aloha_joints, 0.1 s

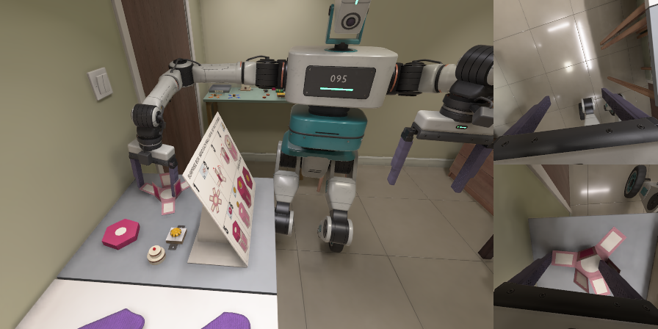R joints 100 81 -110 91 -95 81 12, 411 -546 20, 1 -11 -99, 3 99 -11, 116. L joints 108 46 -93 107 105 -96 62, 426 199 172, 0 0 -100, 0 -100 0, 128. Torso joints 199. Base. Camera 943 -115 512, -82 -19 -55, -22 98 -1
[1.892, 0.805, -1.622, 1.870, 1.838, -1.677, 1.073, 1.00, 1.746, 1.420, -1.915, 1.582, -1.655, 1.414, 0.207, 0.91, 0.199, 0.000, 0.000, 0.000]

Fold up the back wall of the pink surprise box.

[1.892, 0.800, -1.622, 1.864, 1.839, -1.679, 1.072, 1.00, 1.734, 1.406, -1.931, 1.614, -1.711, 1.409, 0.263, 0.89, 0.198, 0.000, 0.000, 0.000]
